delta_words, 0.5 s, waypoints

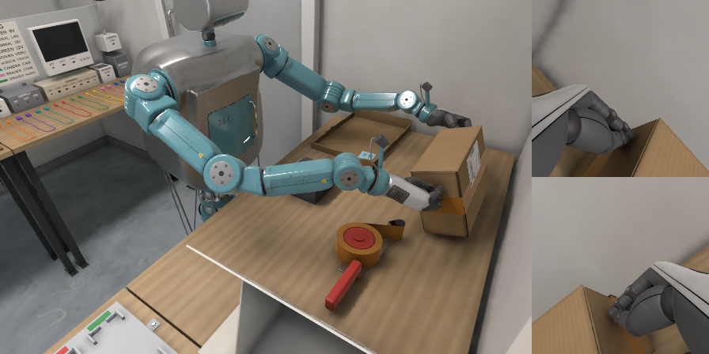R 367 489 618, 83 27 49, 43 27 -86, 0, tips 11 50 120, 20 51 126, 3 53 125. L 549 484 842, -1 14 -99, -98 -21 -2, 0, tips 12 -50 122, 22 -50 126, 4 -55 126. Base. Camera 645, -4 57 82, 100 6 0

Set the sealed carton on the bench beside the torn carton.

R left 2 away 14 tipaway 0 open 1t505516491i501482491m502492496 L left 11 down 3 near 3t503501501i499505498m500505498 B500500500
